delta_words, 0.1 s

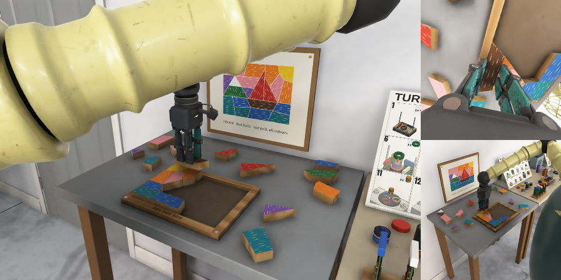R -64 372 813, 1 100 3, -50 3 -86, 29. Base. Camera 455, 0 38 93, 100 1 0

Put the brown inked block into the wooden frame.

R left 13 down 1 near 61 tipnear 1 close 6 B500500500
